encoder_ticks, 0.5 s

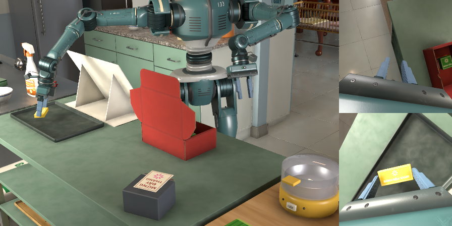R joints 76 102 -113 65 -86 53 -111, 169 -780 62, -7 -25 -97, -97 23 1, 87. L joints 93 13 -103 84 -109 72 -103, 556 12 165, 40 1 -92, 1 -100 -1, 32. Torso joints 493. Base. Camera 2217 -669 777, -91 21 -36, 23 97 -3
2915,3204,765,2784,1067,2652,786,87,3104,2197,873,3006,805,2862,874,32,493,0,0,2048

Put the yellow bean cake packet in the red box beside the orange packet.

2948,3227,952,3016,912,2910,1129,85,3103,2196,872,3006,804,2861,875,32,494,0,0,2048
